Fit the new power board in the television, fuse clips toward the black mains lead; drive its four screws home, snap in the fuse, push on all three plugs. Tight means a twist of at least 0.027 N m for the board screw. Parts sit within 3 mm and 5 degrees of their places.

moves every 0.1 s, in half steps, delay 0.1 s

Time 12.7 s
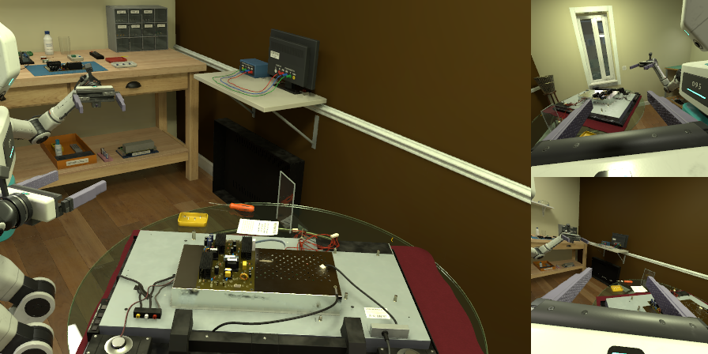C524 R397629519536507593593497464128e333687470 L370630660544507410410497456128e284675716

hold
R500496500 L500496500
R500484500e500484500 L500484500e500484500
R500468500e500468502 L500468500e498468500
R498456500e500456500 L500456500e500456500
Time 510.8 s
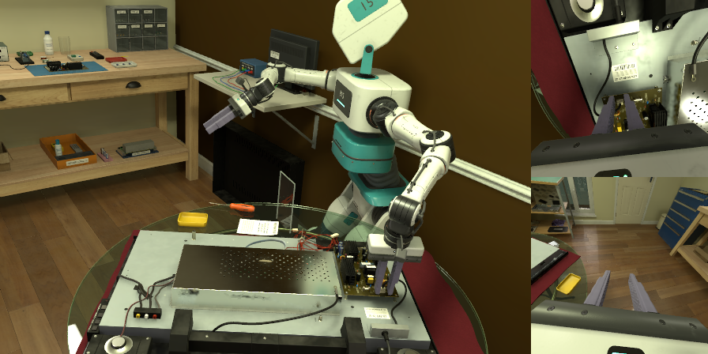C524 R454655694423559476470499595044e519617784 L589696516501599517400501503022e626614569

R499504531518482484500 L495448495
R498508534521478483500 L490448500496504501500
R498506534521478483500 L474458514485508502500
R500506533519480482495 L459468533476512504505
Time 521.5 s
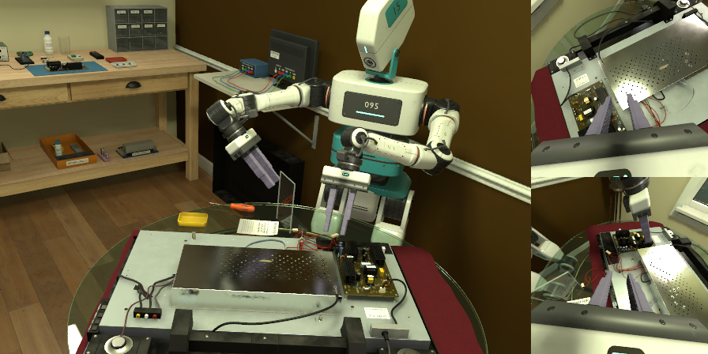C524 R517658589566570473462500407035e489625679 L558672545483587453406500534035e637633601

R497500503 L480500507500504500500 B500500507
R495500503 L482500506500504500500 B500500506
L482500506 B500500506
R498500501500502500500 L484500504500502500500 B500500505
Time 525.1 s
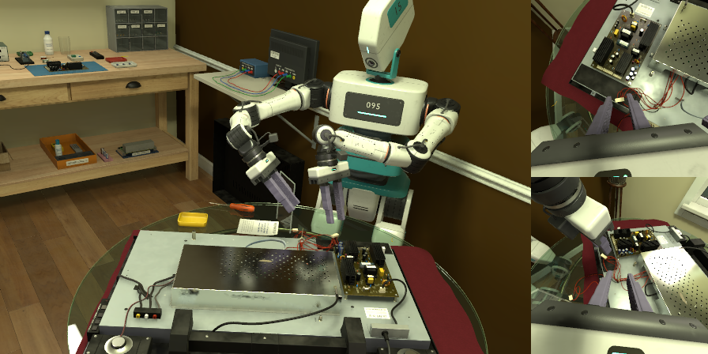C524 R533673581566571474463500407035e492632673 L566685584522593469418500442035e625638611

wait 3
L508518494502498500500e510502494
L513534489502496500500e519498488
L514540487501496502500e520498486
L511536490501498502500e515500489
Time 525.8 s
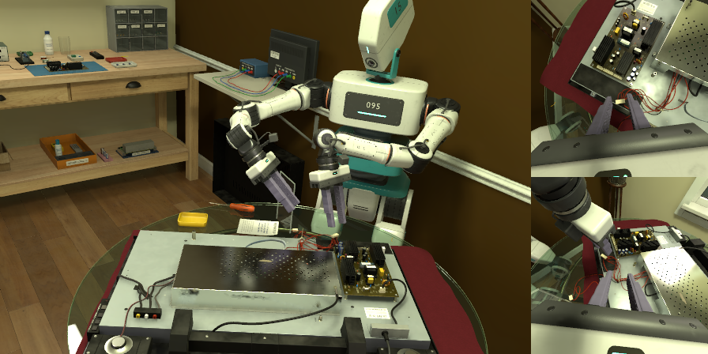C524 R533673581566571474463500407035e492632673 L568689583522593470419500441035e628637609

L505530495e512504495
L502522499502500500500
L500518500
L500516500
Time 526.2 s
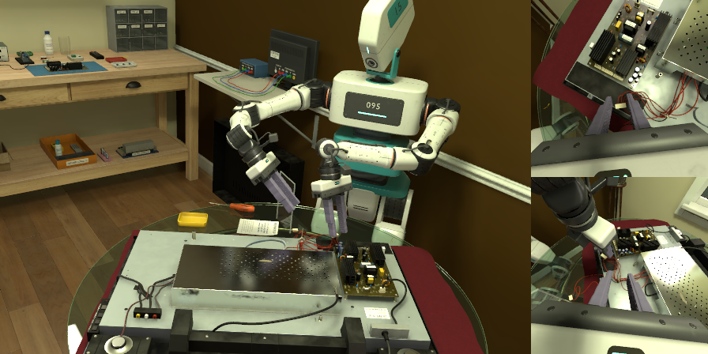C524 R533673581566571474463500407035e492633673 L569695582521594472420500440035e629639608

L500510500
hold
hold
L500500502500500500465
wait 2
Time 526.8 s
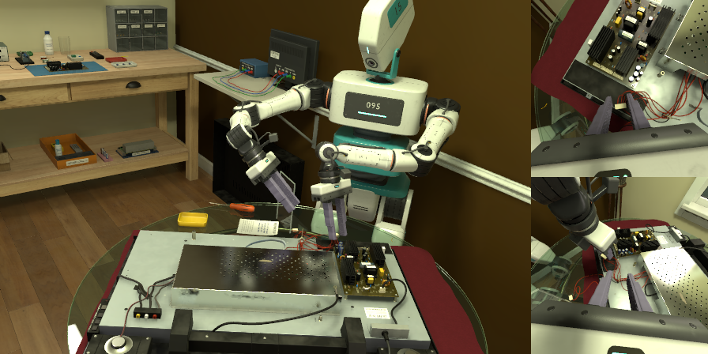C524 R533673581566571474463500407035e492633673 L569697582521594472420500440035e629639608

hold
hold
hold
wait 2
L500484500
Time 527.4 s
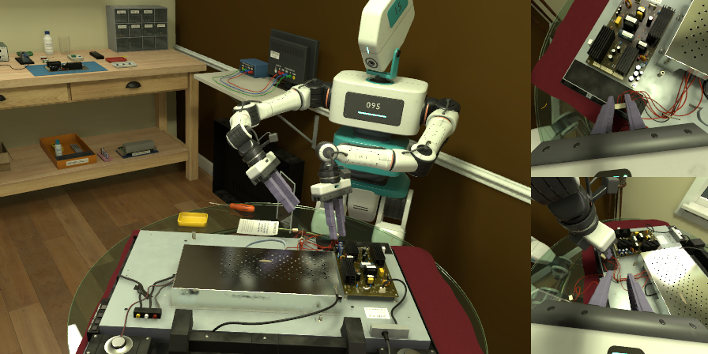C524 R533673581566571474463500407035e492633673 L569697582521594472420500440025e629639608

L500470498501498502500e500476492
L505466497506492508500e516468484
R502502500 L511472499511486515500e537474476
R520506501 L513484499516482520500e548486475
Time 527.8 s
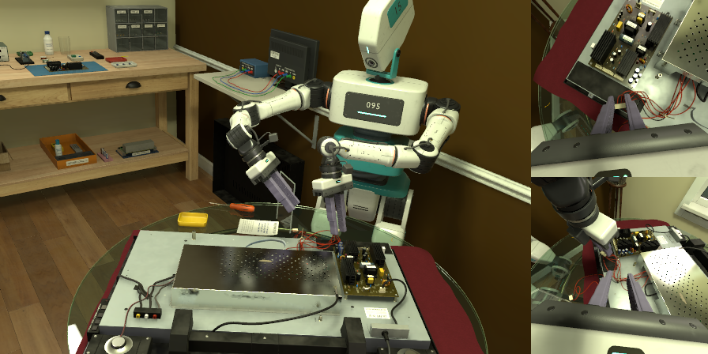C524 R533673581566570474463500407035e492633673 L569691582518595475422499437025e633634605

R540510504 L513496499519480523500e553502478
R555512503 L513500499519480523500
R559514504500498500500 L515502498517480523500
R563514505 L515502498517480523500
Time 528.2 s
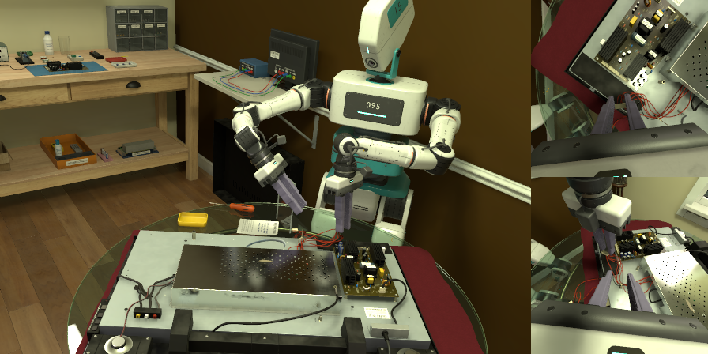C524 R542675581566571474463500407035e492635673 L572690582504599490433495426025e644636601

R563514505 L515500498517480523500
R561514505500498500500 L515498498517480523500
R561516505 L513498497518480525500
R563516505 L511500497518480525500
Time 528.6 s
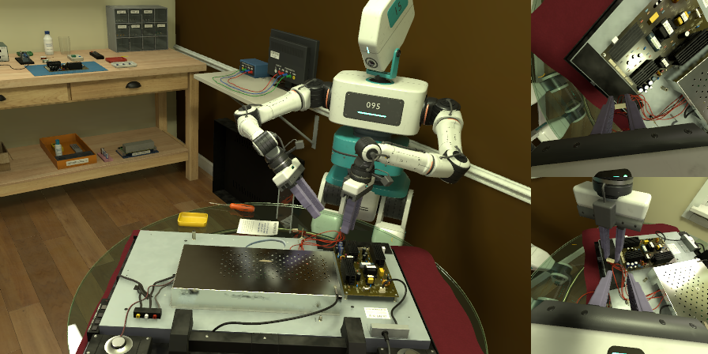C524 R556678582566571475465500406035e494637672 L575690581486599502446494416025e657642600

R561514505500498500500 L513500497517482523500
R549510504 L513498497516482520500
R536508503 L511498497516482520500
R518504500 L509498496513486516500
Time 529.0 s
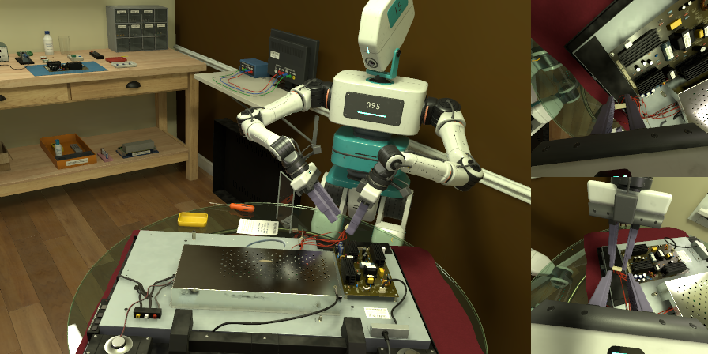C524 R568681583566571476466500406035e496638669 L578690580468594511460497408025e667648601

L507498496508490510500
R500500500 L502498499505494505500
L502498500501498502500
L502500500
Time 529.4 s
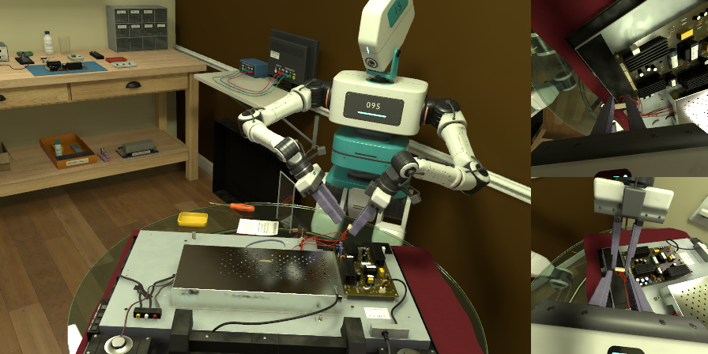C524 R569682583566571476466500406035e496639669 L579689580460591514466500406025e671650602

hold
hold
hold
hold
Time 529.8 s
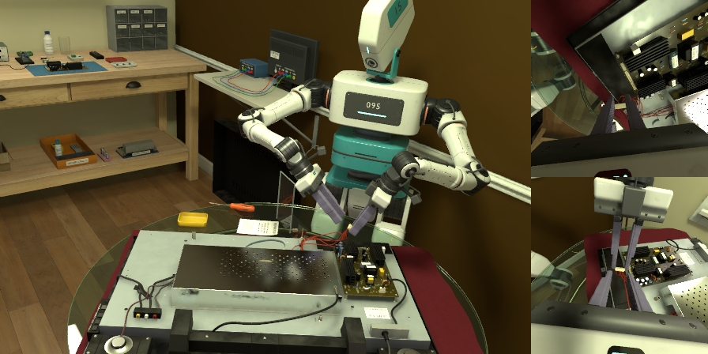C524 R569682583566571476466500406035e496639669 L579689580460591514466500406025e671650602

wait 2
R507508498499500496500
R514516495498500493500
R516520494498498493500
R516518494497498495500
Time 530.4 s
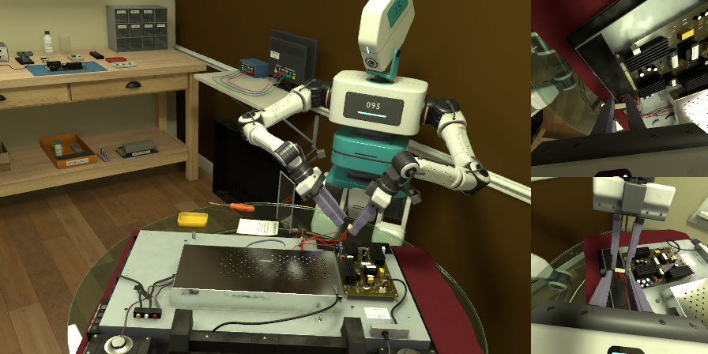C524 R571684582569568475466500406035e497642669 L579689580460591514466500406025e671650602

R516516496
R513514497499500498500
R511510497
R509508496
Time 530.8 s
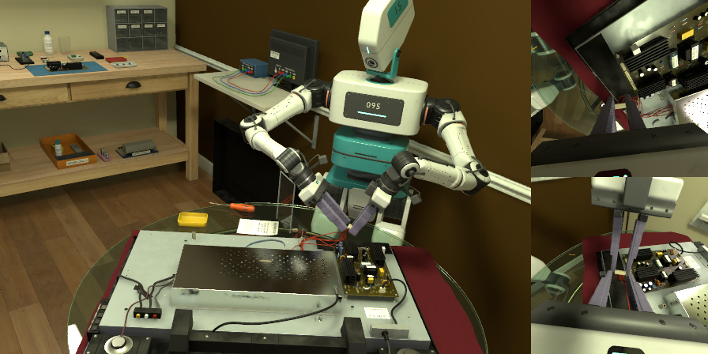C524 R574687582571566475467500406035e499644668 L579689580460591514466500406025e671650602

hold
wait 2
R500500500500500500465
hold
hold
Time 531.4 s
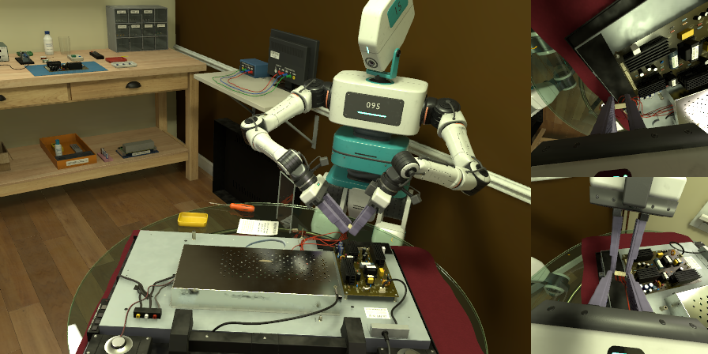C524 R575688581571566475467500406035e499644668 L579689580460591514466500406025e671650602

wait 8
L500500500500500500510
hold
hold
hold
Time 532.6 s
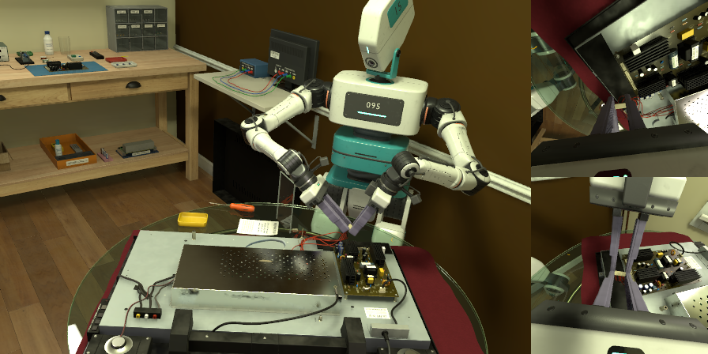C524 R575688581570566475467500406025e499644668 L579689580460591514466500406025e671650602

hold
hold
R500500500500500500500
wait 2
L512486495
L529474491
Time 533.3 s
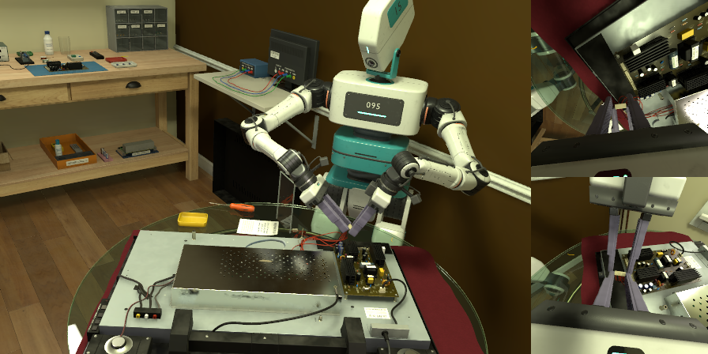C524 R575688581570567475466500406025e499644668 L579689580460591514466500406035e671649601

L552486482
L568504476498502500500
L566508475491512496500
L552504480483524494500
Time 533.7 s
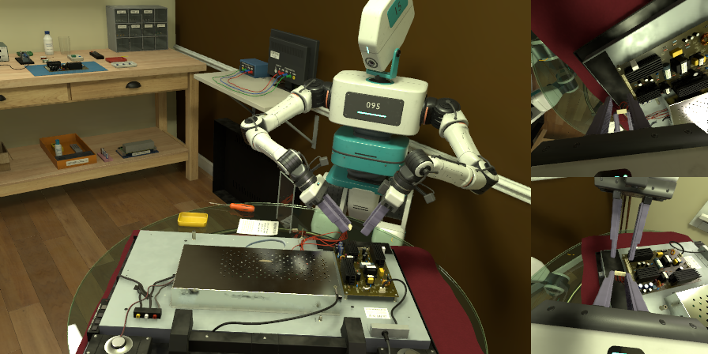C524 R575688581570566475466500406025e499644668 L591687575461591513465498407035e681648602

L535500484479528493500
R502500499500502500500 L526498488477528492500
R503500497505510503500 L519494490477528492500
R501502494512518509500 L517494490477528492500
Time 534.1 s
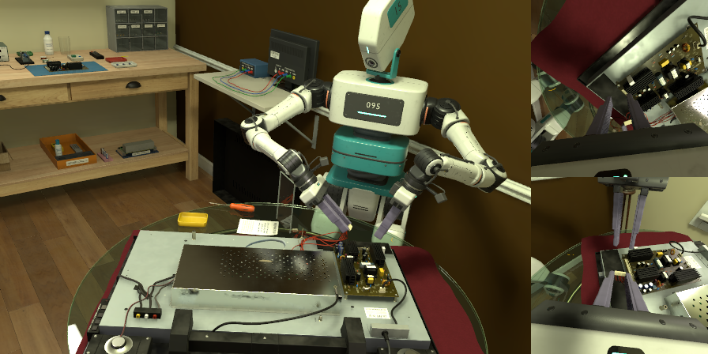C524 R575688581570567474465500406025e499643668 L599687572468595505445486417035e684646602

R500506492516524512500 L515492489477528492500
R502506490517528513500 L513492491477528492500
R502506490517528513500e507464479 L510492492477530492500
R502504490517528513500 L510492492477530492500
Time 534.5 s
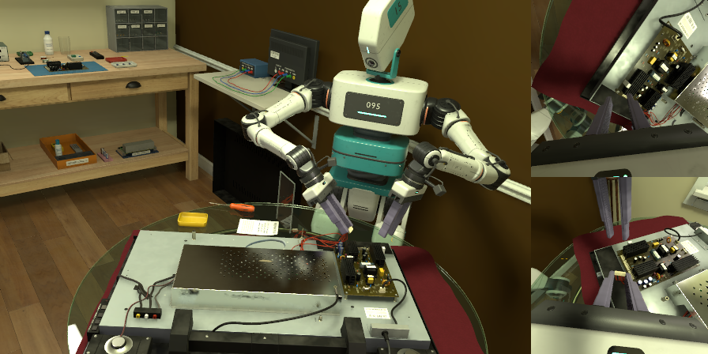C524 R575689579558576471447508415025e500637664 L602685570473596495428477435035e686643602

R502504492519530513500 L511492490477528492500
R502506492519530513500 L510490492479528493500
R502506492519530513500 L508490492479528493500
R502504492519528513500 L508490492477528492500e515484500
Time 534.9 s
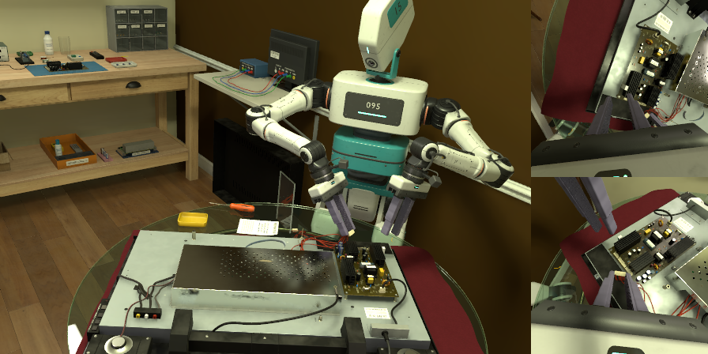C524 R576691577543585471429513431025e505630658 L604683568477596484414472457035e688642602

R501504494517528513500 L508490492477528492500
R501504494517530513500 L508490492477528492500
R501506494519530513500 L506492491477528492500
R501504494519528513500 L508490492477528492500
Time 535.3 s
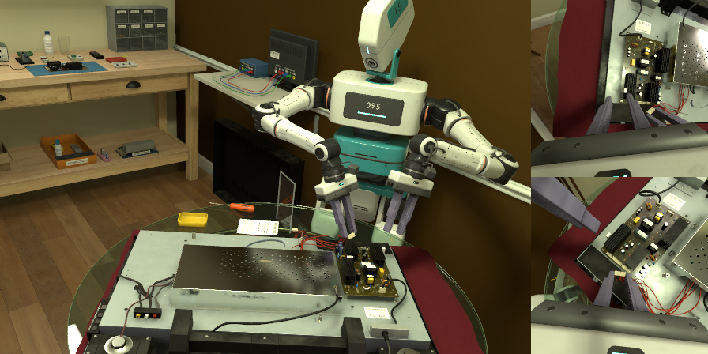C524 R576691576529593476414514451025e513625652 L606681566477593472406472482035e692639602

R501504496517528515500 L508490494479528493500
R501504496517530515500 L506488493479528493500
R501502494517530513500 L506488491477528494500
R503504497519528513500 L506490491477528494500
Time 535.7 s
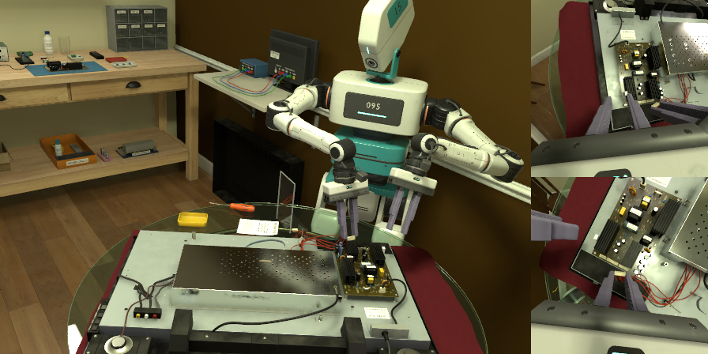C524 R576692575514598485404510473025e524622645 L607679564475589461403476508035e696638603

R503504497517528513500 L506490493479528493500
R503502497516526512500 L506488493479530493500
R502500499514522510500 L506488493477530492500
R502500499510516509500 L505490495477528492500
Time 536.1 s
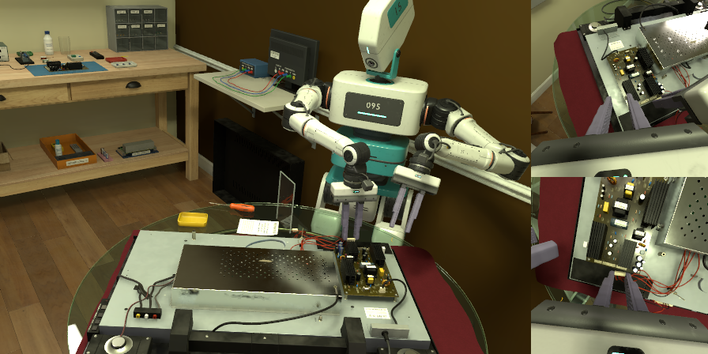C524 R577693574504600496400503494025e537621641 L609676563470583453407485533035e702636606

R500500500505508505500 L503490495479526493500
R500500500 L503490495479526493500
L503492495483522496500
L505494497488516497500
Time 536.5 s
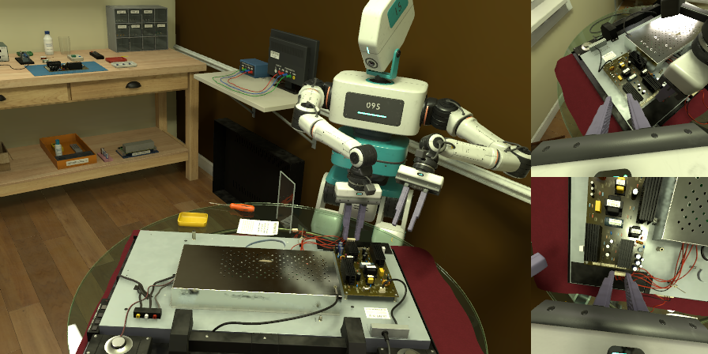C524 R577693574500600499400500500025e540621640 L610674562464576446415497553035e708636609

L502496499494508499500
hold
hold
hold
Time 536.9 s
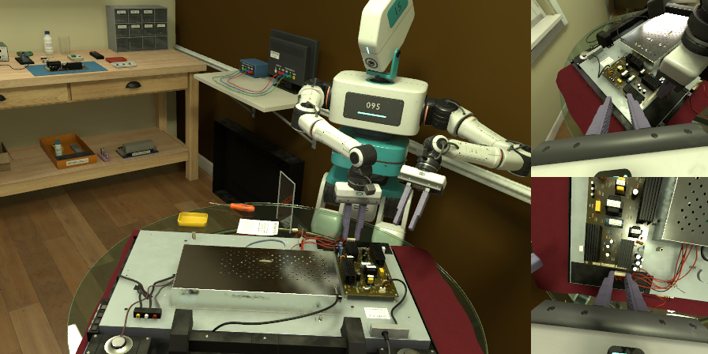C524 R577693574500600499400500500025e540621640 L610673561462574445418500557035e709635610

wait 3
R500504494498500501500
R499508487493502502500
R500510490
R499510496
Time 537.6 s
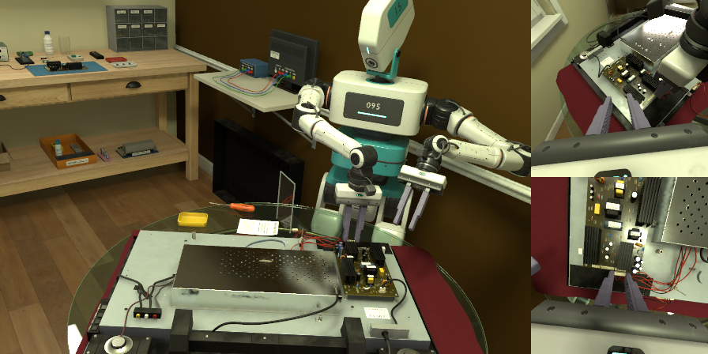C524 R577694572499600497400499500025e541621640 L610673561462574445418500557035e709635610

R500512498
R500510500
R500506500
hold
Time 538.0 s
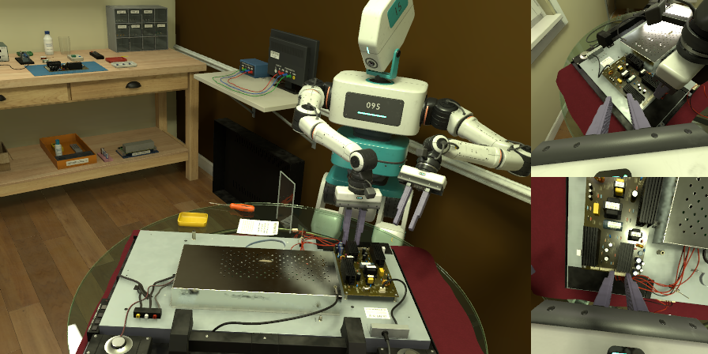C524 R577696572499600496400499500025e541622640 L610673561462574445418500557035e709635610

hold
hold
R501500496
R500500494
R499502496
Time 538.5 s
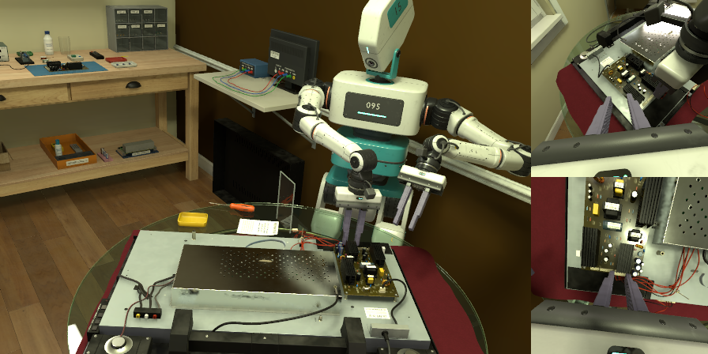C524 R577696572499600497400499500025e542622640 L610673561462574445418500557035e709635610

R500504498
R500506498
R499508498
R499510498
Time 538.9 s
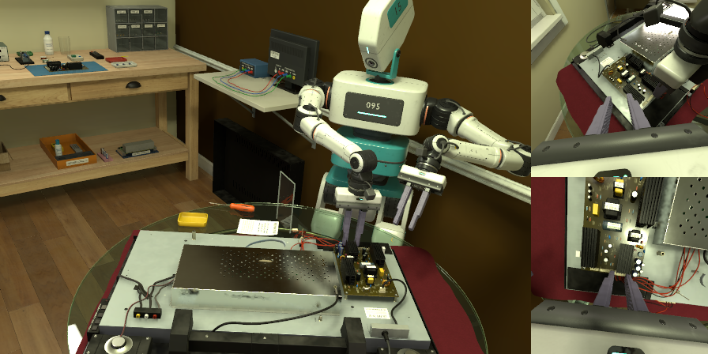C524 R577697572499600497400499500025e542623640 L610673561462574445418500557035e709635610

R500512498
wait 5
R500508498
R500506498500500500510
R500502500500500500505
R500500500
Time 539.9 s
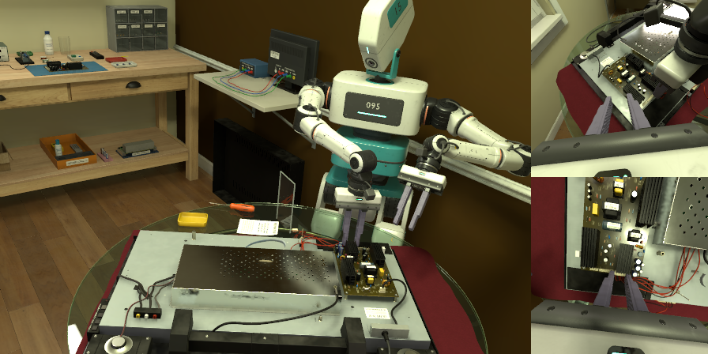C524 R577697572500600497400500500035e542623640 L610673561462574445418500557035e709635610

hold
hold
hold
hold
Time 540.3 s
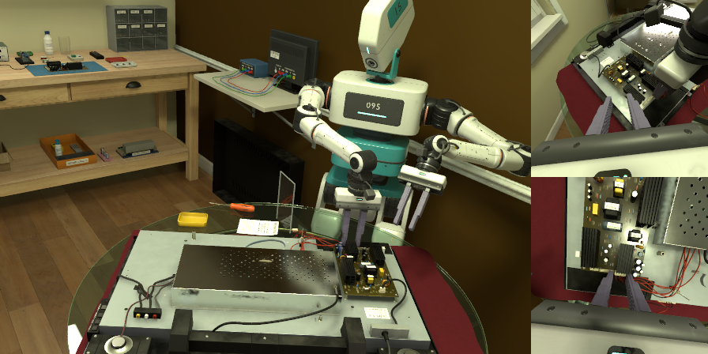C524 R577697572499600497400499501030e542623640 L610673561462574445418500557035e709635610

hold
R501484504500500500497
R500466510
R497450520500498500500
R490444532500496500500
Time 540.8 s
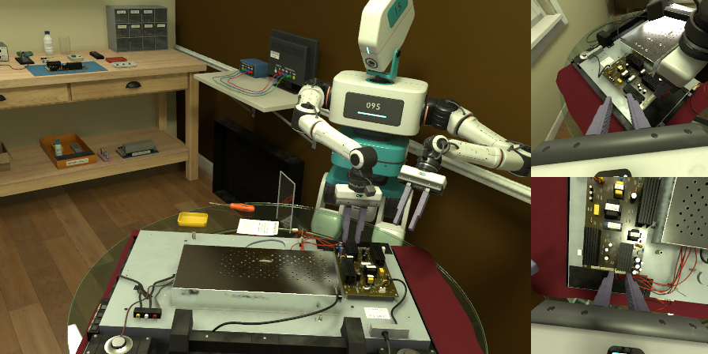C524 R577692573499600496400499500027e538619641 L610673561462574445418500557035e709635610

R467458551502488500500
R440480567504480499500
R428494575504476499500
R425500578504474499500
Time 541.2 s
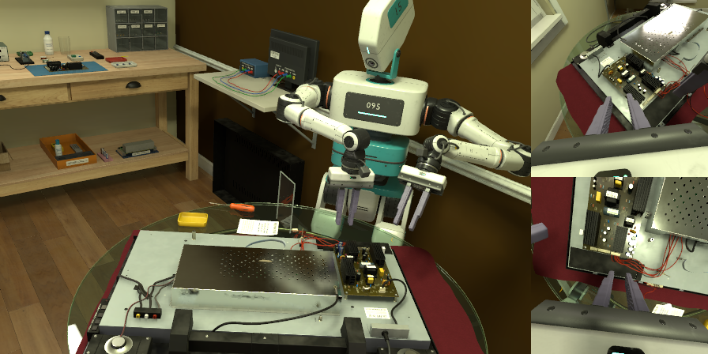C524 R567684585500600497401499489027e518615648 L610673561462574445418500557035e709635610

R425502578506474500500
R425508576508476500500
R433524570514484501500
R445542563522494503500
